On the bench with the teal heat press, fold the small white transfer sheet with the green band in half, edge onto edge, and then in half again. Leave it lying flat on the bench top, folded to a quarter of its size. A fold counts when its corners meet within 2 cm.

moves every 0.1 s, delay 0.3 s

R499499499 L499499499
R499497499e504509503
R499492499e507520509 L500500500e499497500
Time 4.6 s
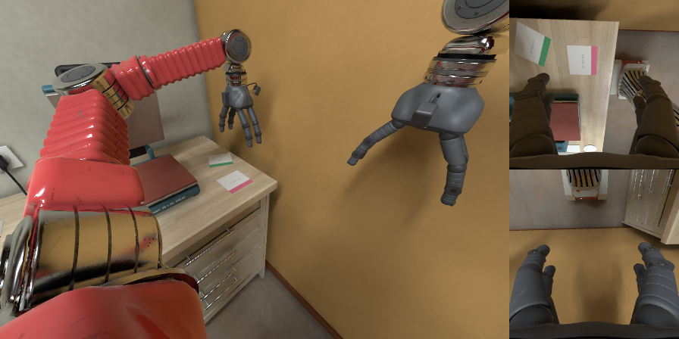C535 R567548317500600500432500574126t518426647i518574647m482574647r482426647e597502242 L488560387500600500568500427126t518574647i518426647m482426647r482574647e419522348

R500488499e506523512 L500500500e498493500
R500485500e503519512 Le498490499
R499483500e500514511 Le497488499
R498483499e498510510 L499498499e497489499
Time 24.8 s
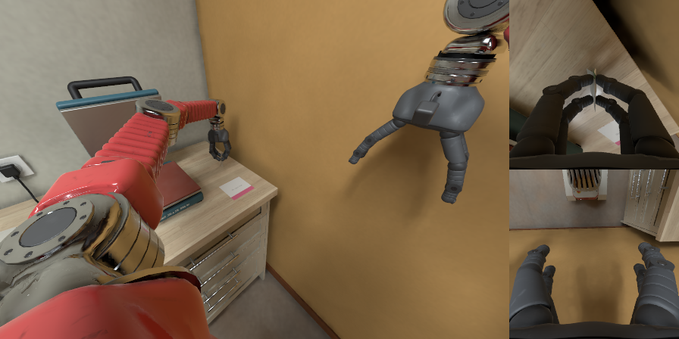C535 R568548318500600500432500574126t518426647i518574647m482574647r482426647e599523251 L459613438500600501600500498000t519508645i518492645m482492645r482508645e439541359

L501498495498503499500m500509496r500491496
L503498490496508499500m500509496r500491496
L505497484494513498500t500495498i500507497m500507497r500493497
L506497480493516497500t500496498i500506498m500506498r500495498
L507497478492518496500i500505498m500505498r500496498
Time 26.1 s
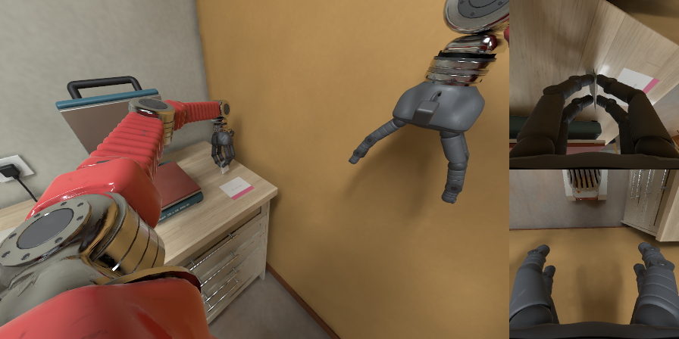C535 R568547318500600500432500574126t518426647i518574647m482574647r482426647e599523251 L466612420502597476587486452000t518508646i518492646m482492646r482508646e436540358

L508497478491518497500
L508497478491518497500i500502500r500499500
L508498478492517497500
L508498478492518497500t500499500i500501500m500501500
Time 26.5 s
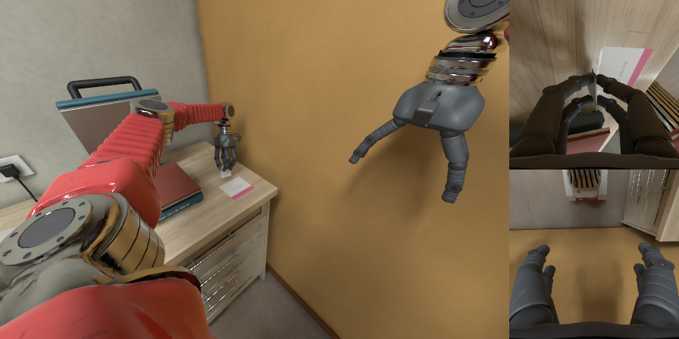C535 R568547318500600500432500574126t518426647i518574647m482574647r482426647e599523251 L469612412500594465573476436001t518508646i518492646m482492646r482509646e437540358

L507497478491518497500
L508497477491518497500e505497501
L509498477491518496500
L509497478492517496500
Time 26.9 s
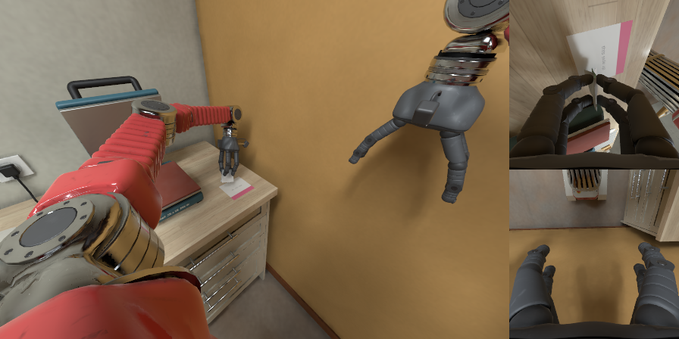C535 R568547318500600500432500574126t518426647i518574647m482574647r482426647e599523251 L472611401492588454550463421001t518508647i518491647m482491646r482509646e438541359

L508498478492517497500
L507497478491518497500
L506498477491518497500
L502498477491518497500
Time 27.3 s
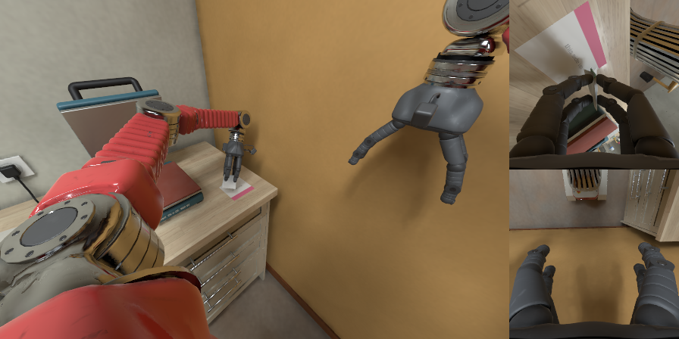C535 R568548318500600500432500574126t518426647i518574647m482574647r482426647e599524251 L476611392483583446526451417001t518508647i518491647m482491646r482510646e439541359

L497499478491518497500
L492499478491518497500
L490499478492517497500
L490499479492517497500
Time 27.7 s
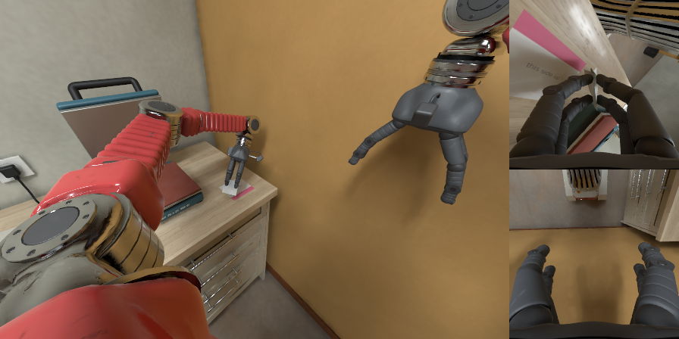C535 R568548318500600500432500574126t518426647i518574647m482574647r482426647e599524251 L478610382472577442502440420001t518508647i518491647m482491646r482510646e440541359

L490499478491518496500
L489499478491518497500e494498499
L488500479492517497500
L482505480492517497500
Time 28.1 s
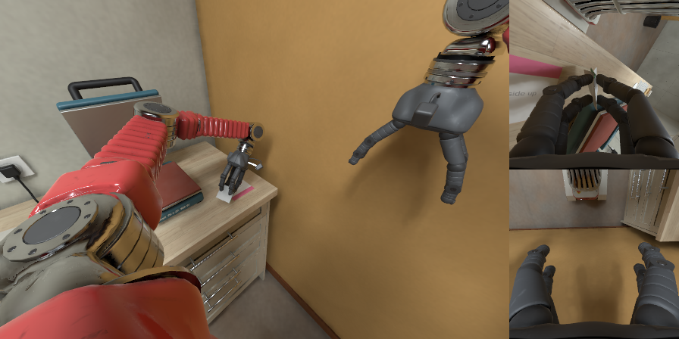C535 R568548318500600500432500574126t518426647i518574647m482574647r482426647e599524251 L475610373460571442479432430001t518508647i518491647m482491646r482510646e438542359

L476511483492516497500
L481514491494511498500
L491513498497506499500
L501512504499502500500
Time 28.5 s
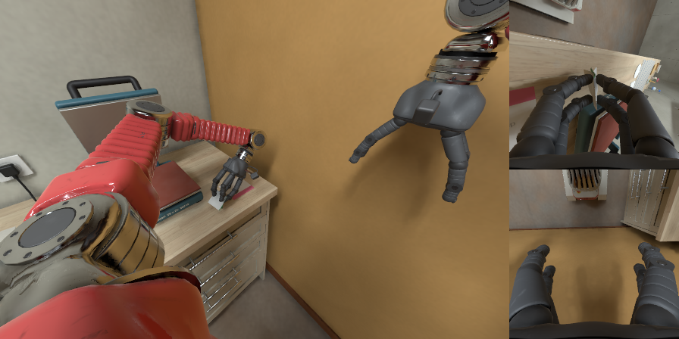C535 R568547318500600500432500574126t518426647i518574647m482574647r482426647e599523251 L469610365448566446459425447001t518508647i518491647m482491646r482510646e433541357

L506510506
L506508505
L504505503
L502502502
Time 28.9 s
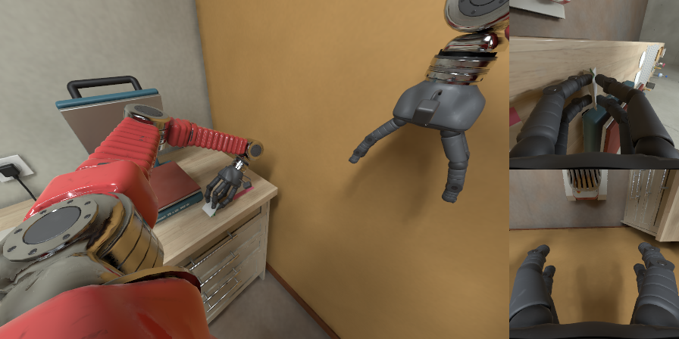C535 R568547318500600500432500574126t518426647i518574647m482574647r482426647e599523251 L464616363444564448453423456001t518508647i518491647m482491646r482510646e433543357

hold
hold
hold
L500500500506500494500t500500499i500501500m500499500r500500499
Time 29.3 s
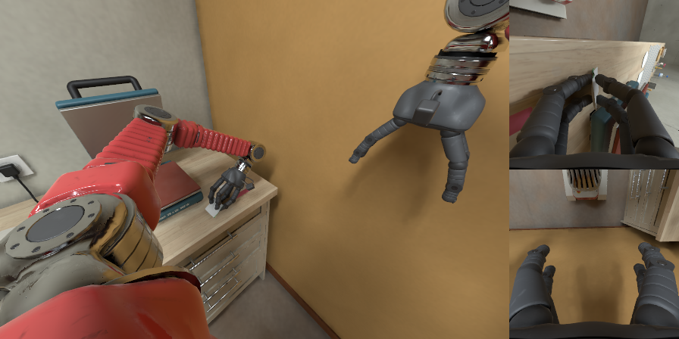C535 R568547318500600500432500574126t518426647i518574647m482574647r482426647e599523251 L466619365444564448453423456001t518508647i518491647m482491646r482510646e436544358

L501502500511500488500t500506500i500495500m500495500r500505500
L500500500513500485500t500512500i500489500m500489500r500510500
L500498500513500485500t500513500i500488499m500488500r500511500
L501497500513500485500i500491500
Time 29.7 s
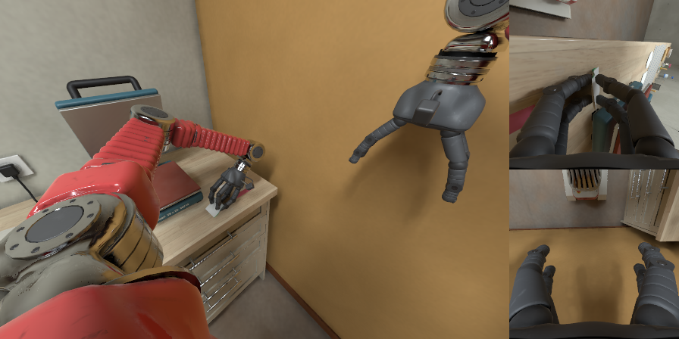C535 R568547318500600500432500574126t518426647i518574647m482574647r482426647e599523251 L466620365445567450451426454001t518508647i518491647m482491646r482510646e434544357

L501497501513500485500t500504500
L501498501513500485500
L500499500513500486500
L500500500513500486500
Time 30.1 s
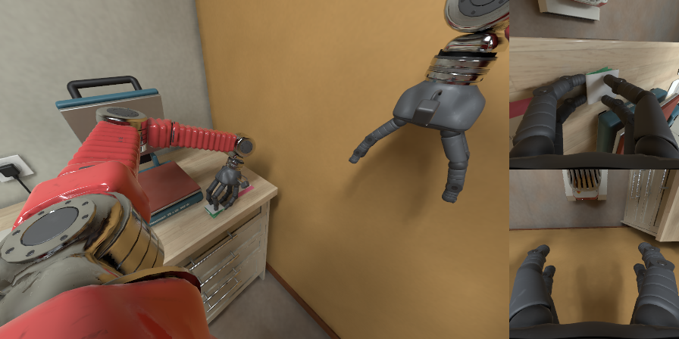C535 R568547318500600500432500574126t518426647i518574647m482574647r482426647e599523251 L468620366464587467436451441026t518522647i518479646m482479647r482521646e421543352

L499502499513500485500
L498503498513500485500
L498503498513499485500
L498502498512500487500
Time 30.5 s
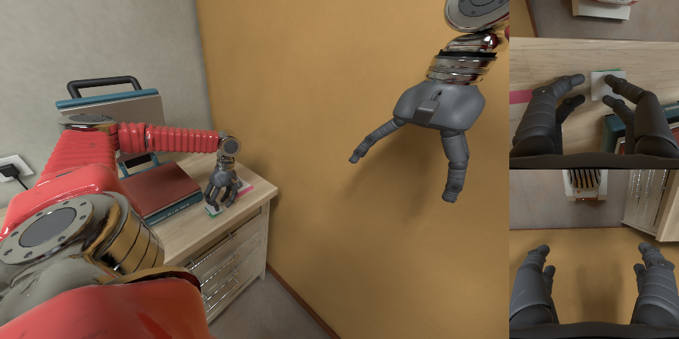C535 R568547318500600500432500574126t518426647i518574647m482574647r482426647e599523251 L469621367483597485428478434028t518522647i518478647m482478647r482522646e407544343

L497500498511500488500e474508470
L497498497512500487500
L496498497512500486500
L495498496512500486500r500501501
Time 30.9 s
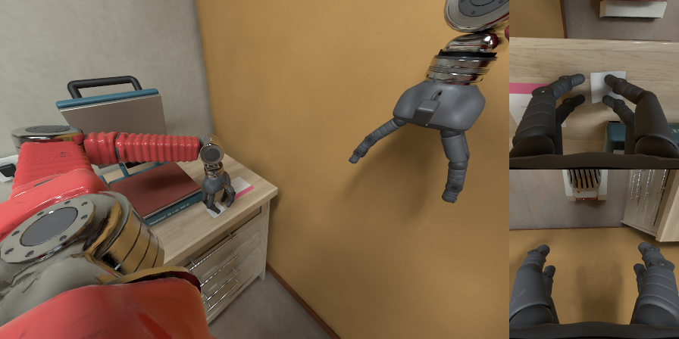C535 R568547318500600500432500574126t518426647i518574647m482574647r482426647e599523251 L469622367503600503426505432027t518522647i518478647m482478647r482522646e395546332

L496498496512500486500r500501501
L497499497508500491500
hold
hold
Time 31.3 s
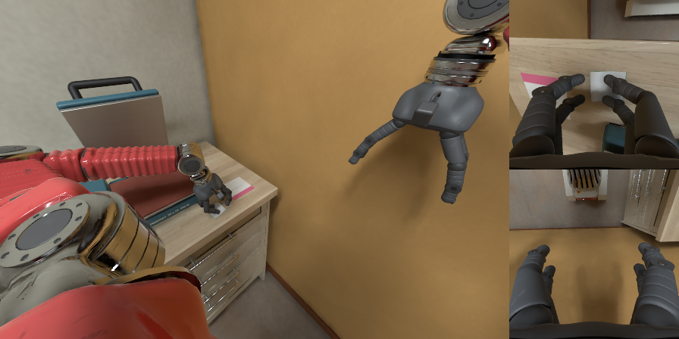C535 R568548318500600500432500574126t518426647i518574647m482574647r482426647e599523251 L468621366523595521430531435027t518521646i518478647m482478647r482521646e385550317

hold
Lr500502501
Lt500502501
hold
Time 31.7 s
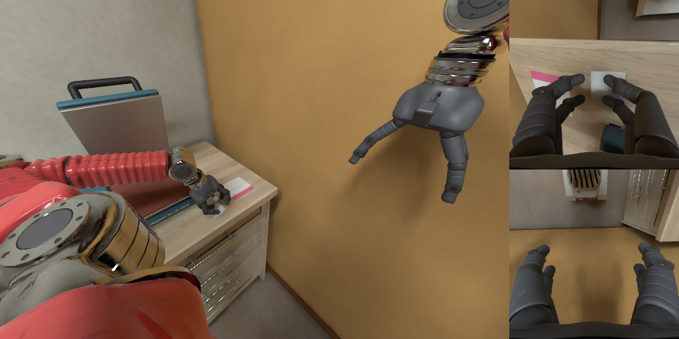C535 R568548318500600500432500574126t518426647i518574647m482574647r482426647e599523251 L468621366528593526432538437026t518521646i518478647m482478647r482521646e381551310

hold
Li500514498m500514498
hold
Li500514497m500514497
Li500511497m500511497
hold
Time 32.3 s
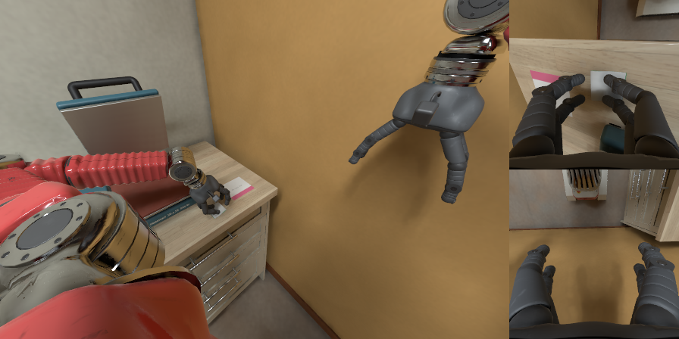C535 R568548318500600500432500574126t518426647i518574647m482574647r482426647e599523251 L468621366528593526432538437025t518521647i518480647m482480647r482521647e381551310

Lt500502500
hold
hold
hold
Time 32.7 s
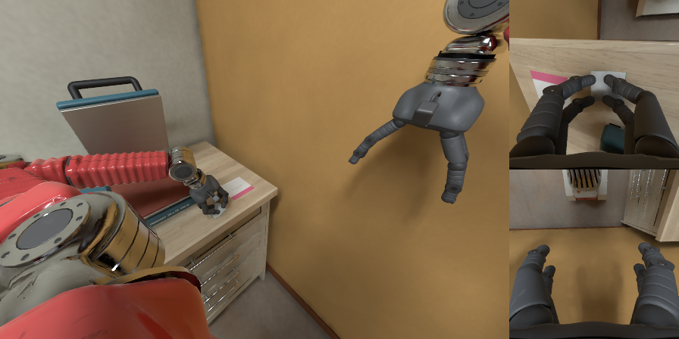C535 R568548318500600500432500574126t518426647i518574647m482574647r482426647e599523251 L468621366528593526432538437009t518521647i518496643m482495643r482521647e381551310

L502501499496501505500
L506502497492502509500
L510502495490502511500
L512502492490501511500
L515503489490502512500
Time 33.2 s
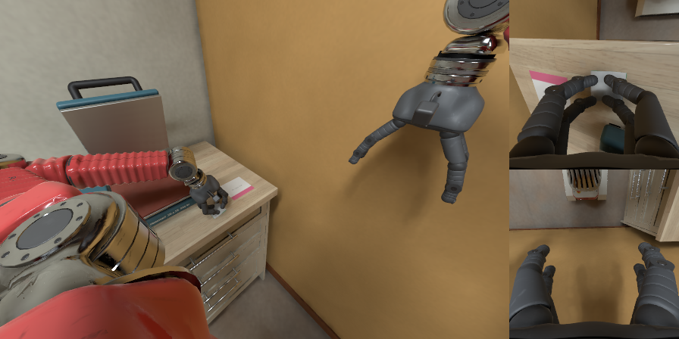C535 R568547318500600500432500574126t518426647i518574647m482574647r482426647e599523251 L468621366526594524431535437008t518522646i518498643m482497643r482521647e382550313

L516503487490502512500
L517503486490502512500
L516503486490501511500
L515503486490502511500
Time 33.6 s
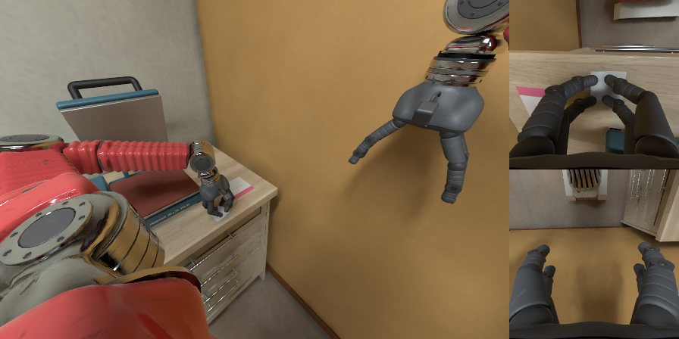C535 R568548318500600500432500574126t518426647i518574647m482574647r482426647e599523251 L472622363511599510425515435008t518522646i518498643m482497643r482521647e391547327

L513503488491502511500
L510502491494501507500
L506502493498500504500
L503502495505500506500
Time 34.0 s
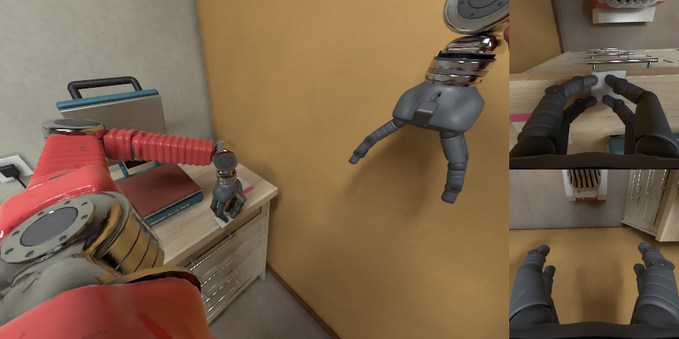C535 R568548318500600500432500574126t518426647i518574647m482574647r482426647e599523251 L479623357495600496423494437009t518523647i518498643m482498642r482522647e404545341

L502503495511500510500
L502504496514500512500e527496517
L502504497514500513500
L501504498515500513500
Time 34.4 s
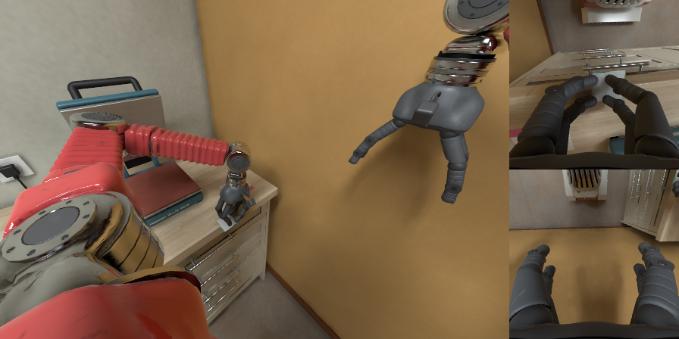C535 R568548318500600500432500574126t518426647i518574647m482574647r482426647e599523251 L482624354485599494423485438009t518523647i518498643m482498642r482522647e412544347

L501504498515500513500
L501504498515500513500
L501504498515500513500
L500504498515500514500
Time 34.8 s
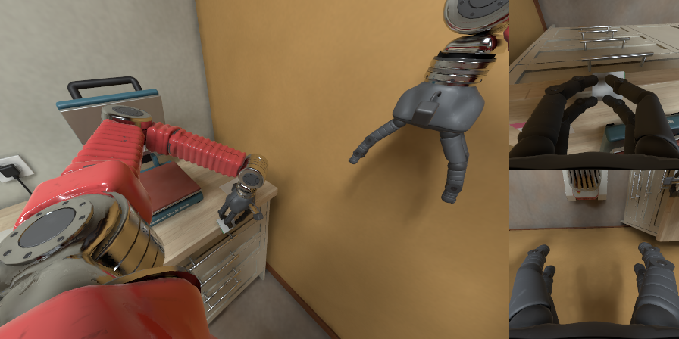C535 R568548318500600500432500574126t518426647i518574647m482574647r482426647e599523251 L482625354467593514426484435009t518523647i518498643m482499642r482522647e424543354

L500504499515500513500
L500504499515500513500
L500504499515499513500
L500504499515499514500e545512502
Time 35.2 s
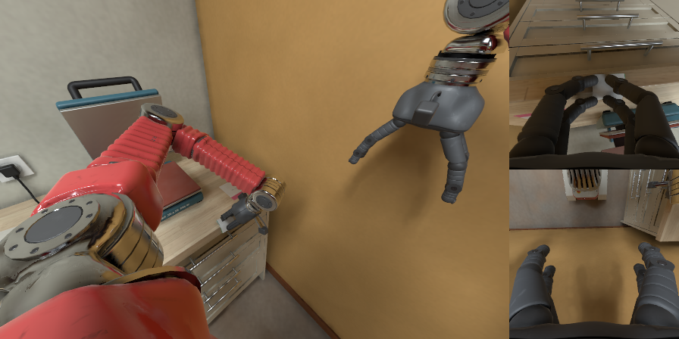C535 R568548318500600500432500574126t518426647i518574647m482574647r482426647e599523251 L482626353450580532429484431009t518523647i518498643m482499642r482523647e441544360

L499504499515500514500e549506500
L499503499515500513500e556499496
L499502500514500512500e555497493
L500501500509500508500
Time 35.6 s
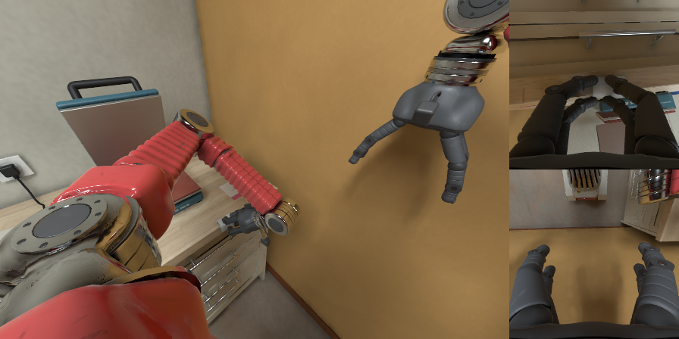C535 R568548318500600500432500574126t518426647i518574647m482574647r482426647e599523251 L482628353436561547433485427009t518523647i518498643m482499642r482523647e459549362

L500500500502500502500
L498498500495500495500
L499496500489500489500
L499495500486500487500e464479506
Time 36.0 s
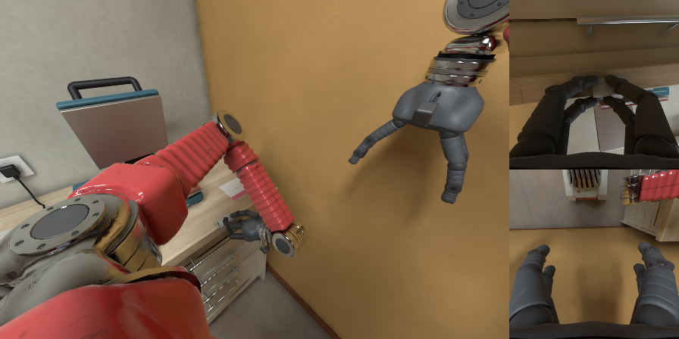C535 R568548318500600500432500574126t518426647i518574647m482574647r482426647e599523251 L482629354428540556435488425009t518523647i518498643m482498642r482523647e479549360

L499495500485500486500e460479504
L499495500485500487500
L499495500485500487500
L498496500486500487500
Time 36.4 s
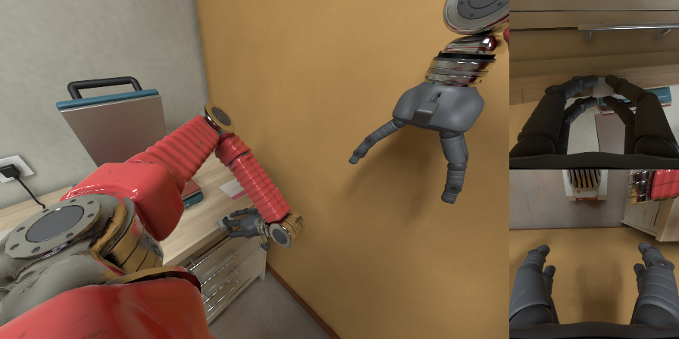C535 R568548318500600500432500574126t518426647i518574647m482574647r482426647e599523251 L482628354433555550433486427009t518523647i518498643m482498642r482523647e470544362

L498495501485500486500e445503492
L498496501485500486500e445509489
L497496502486500486500e448510486
L497496502486500487500e453506485
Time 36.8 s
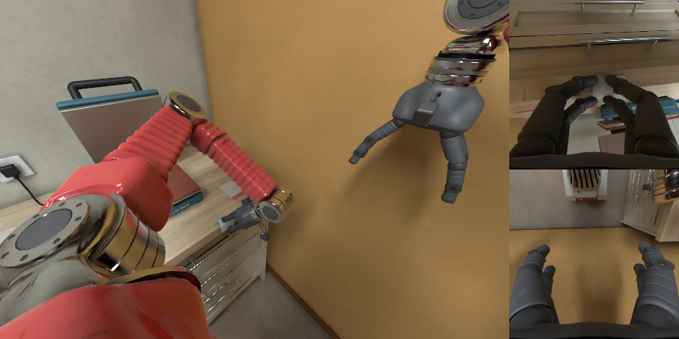C535 R568548318500600500432500574126t518426647i518574647m482574647r482426647e599523251 L482627353446576536431484430009t518523647i518498643m482498642r482523647e451538361

L497497502486500487500
L497497502485500487500
L497497502485500486500
L497497502485500486500
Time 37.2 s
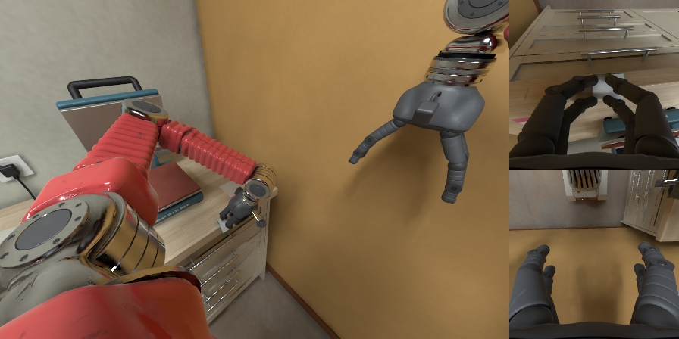C535 R568547318500600500432500574126t518426647i518574647m482574647r482426647e599523251 L482625353463591519427484433009t518523647i518498643m482498642r482523647e429541356

L497497502486500487500
L497498502488500490500
L496499502492500493500
L493500506495500496500
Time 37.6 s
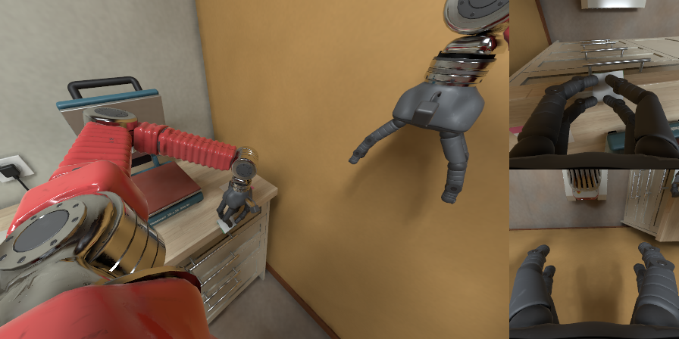C535 R568548318500600500432500574126t518426647i518574647m482574647r482426647e599523251 L482624354481598499424485437009t518523647i518498643m482498642r482523647e414543349

L489500511
L484501515
L482501517
L482501517503500503500
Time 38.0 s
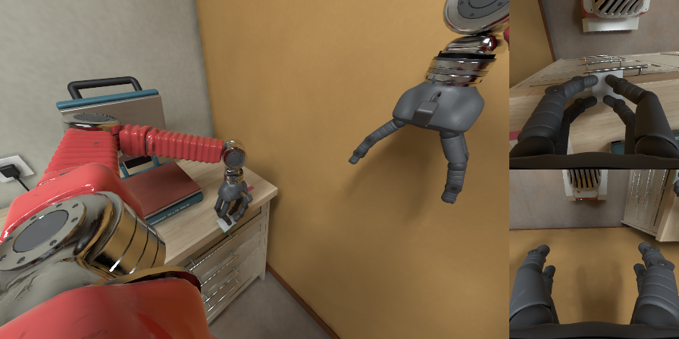C535 R568548318500600500432500574126t518426647i518574647m482574647r482426647e599523251 L481623355493599486422486439009t518523647i518498643m482498642r482523647e408544344

L485502515506500505500
L491502509
L496501503
hold
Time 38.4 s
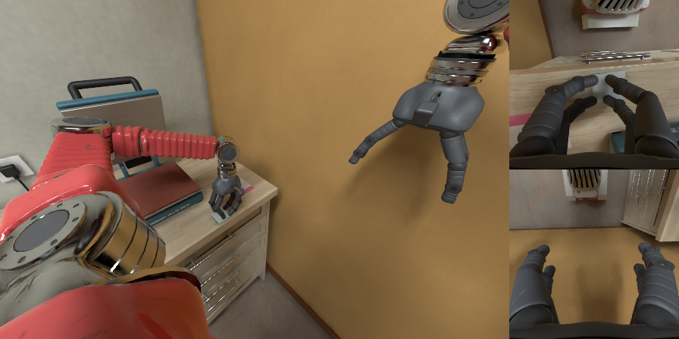C535 R568548318500600500432500574126t518426647i518574647m482574647r482426647e599523251 L475623362492599487422486439009t518523647i518498643m482498642r482523647e405545341

hold
L498497500501500500500t500497500i500480504m500480504r500497499
L498492500502500499500t500498500i500475505m500475505r500498500
L498487499502500498500i500479504m500475504r500498499
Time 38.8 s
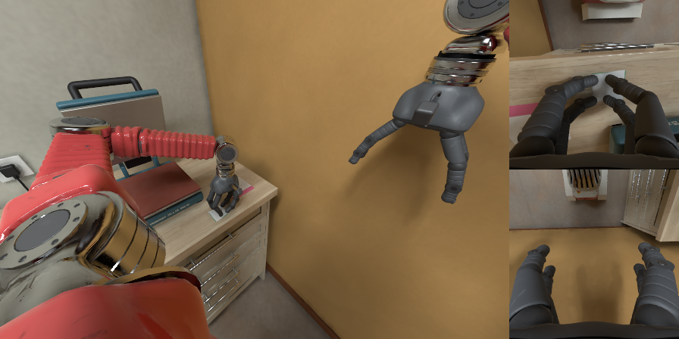C535 R568548318500600500432500574126t518426647i518574647m482574647r482426647e599523251 L473623364489599491423486438009t518523647i518498643m482498642r482523647e404545341

L499482498503500497500i500492501m500491501
L499478499504500495500i500500499m500501500r500501500
L499475499504499495500r500501500
L499477499504499495500i500502500
